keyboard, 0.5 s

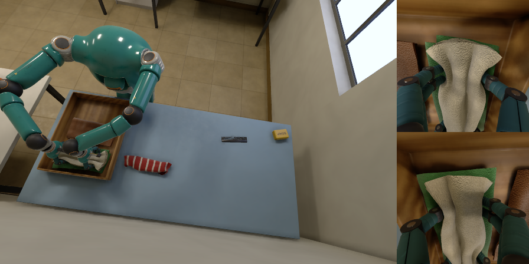R -641 1071 265, 0 100 0, 11 0 99, 56, tips 0 -36 145, 12 37 146, -12 37 146. L -488 1070 244, 0 100 0, -13 0 -99, 64, tips 0 40 145, 12 -41 146, -12 -41 146. Base. Camera 1117, 9 92 38, 99 -10 0

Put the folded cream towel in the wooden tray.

R> f1 thumb 0 -7 1 index 0 6 1 middle 0 6 1 L> a1 f2 x21 thumb 0 -14 -2 index 0 10 -1 middle 0 9 -1
